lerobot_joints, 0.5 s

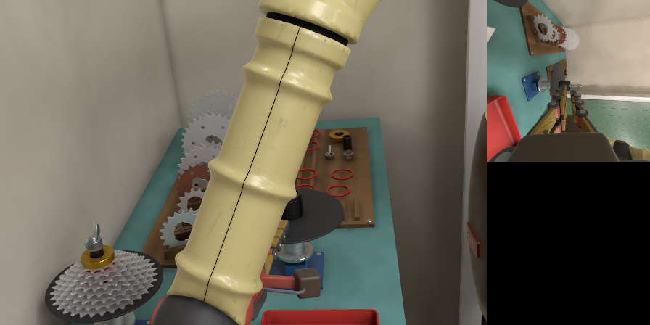R joints -38 49 31 67 -41 104 68, 498 140 143, -20 -96 -19, -3 -18 98, 8. Torso joints 256. Base. Camera 445 867 577, 9 -90 -43, -99 -5 -12
{"j1.pos": -37.7, "j2.pos": 48.8, "j3.pos": 31.0, "j4.pos": 67.4, "j5.pos": -41.2, "j6.pos": 104.0, "j7.pos": 68.4, "grip.pos": 6, "t1.pos": 256.1, "forward.pos": 0.0, "left.pos": 0.0, "turn_left.pos": 0.0}

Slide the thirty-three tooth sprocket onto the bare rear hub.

{"j1.pos": -26.2, "j2.pos": 29.6, "j3.pos": 35.2, "j4.pos": 81.8, "j5.pos": -44.9, "j6.pos": 83.3, "j7.pos": 61.8, "grip.pos": 11, "t1.pos": 256.0, "forward.pos": -0.1, "left.pos": -0.1, "turn_left.pos": 0.0}
